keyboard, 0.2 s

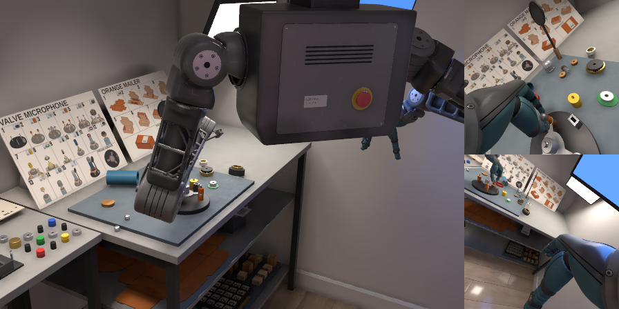R 493 570 1516, 0 100 0, -73 -1 68, 96, tips 15 -12 123, 21 106 124, 4 106 125, -13 107 122. L -147 656 1455, -1 100 -3, 73 -1 -69, 9, tips 15 -31 124, 16 -63 126, 7 -45 62, -10 -42 56. Base. Camera 738, 1 37 93, 100 -3 0

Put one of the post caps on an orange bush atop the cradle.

L> index -1 -1 0 middle 0 2 6 ring 0 2 6
